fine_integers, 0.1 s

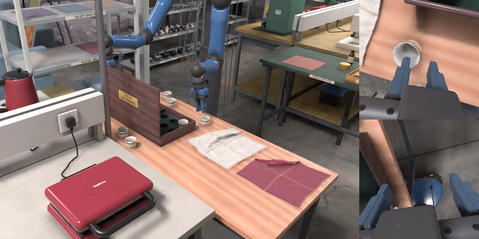R 633 -120 162, 0 0 -100, 0 -100 0, 94. L 369 398 82, -1 21 -98, 6 -98 -21, 30. Base. Camera 1583 1549 927, -59 -65 -48, -75 66 3
63340,-12029,16178,-31416,-1,4,9400,36885,39801,8175,-29330,-849,87,2986,0,0,0

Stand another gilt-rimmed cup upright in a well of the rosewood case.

63372,-12005,16159,-31417,-1,5,9400,36878,40333,5641,-29243,-966,141,2986,-3,1,0
